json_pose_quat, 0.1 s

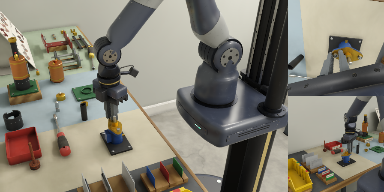R 430 -31 944, -1 0 -100, -39 92 0, 16. Base. Camera 667 758 1519, -35 -78 -52, -91 40 0
{"arm": {"position": [0.430, -0.031, 0.944], "rotation": [0.004, 0.200, -0.980, 0.000], "gripper": 0.016}, "base": [0.000, 0.000, 0.000]}

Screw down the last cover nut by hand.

{"arm": {"rotation": [0.004, 0.419, -0.908, 0.001]}}
